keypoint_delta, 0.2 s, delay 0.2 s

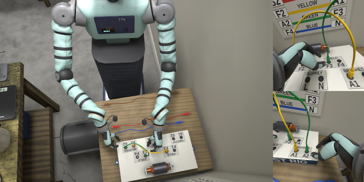R -82 1077 104, 58 81 -11, -17 -1 -99, 10, tips 16 24 104, 13 57 105, 6 37 55. L 92 1074 78, -46 79 -40, -49 15 86, 10, tips 15 -24 104, 14 -57 106, 6 -37 56. Base. Camera 2032, 2 94 35, 100 -2 0

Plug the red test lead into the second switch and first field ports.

R481475534476515510477514500t497498500i500501500m499500507 L484486578541507465542487461t498502501i499500499m500500506 B500500500
